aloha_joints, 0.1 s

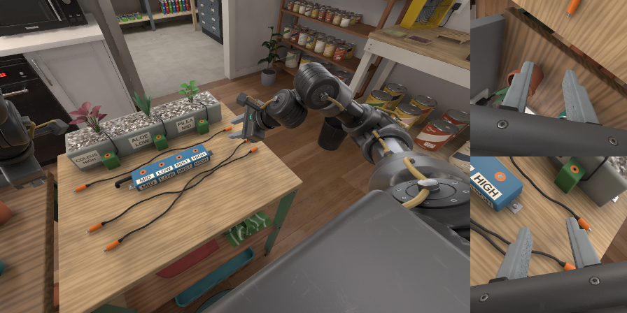R joints 47 55 -28 131 -81 -31 -100, 538 -289 115, 69 31 -65, 69 -57 46, 40. L joints 122 15 -123 105 -76 -3 -82, 595 224 159, 41 30 -86, -87 -16 -47, 35. Torso joints 635. Base. Camera 118 -41 529, 57 -34 -75, -52 -86 0
[2.127, 0.263, -2.149, 1.832, -1.323, -0.044, -1.431, 0.32, 0.820, 0.954, -0.490, 2.294, -1.412, -0.543, -1.745, 0.36, 0.635, 0.000, 0.000, 0.000]

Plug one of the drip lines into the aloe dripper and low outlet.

[2.135, 0.196, -2.206, 1.785, -1.300, -0.004, -1.484, 0.32, 1.148, 0.963, -0.856, 2.294, -1.468, -0.495, -1.598, 0.36, 0.635, 0.000, 0.000, 0.000]
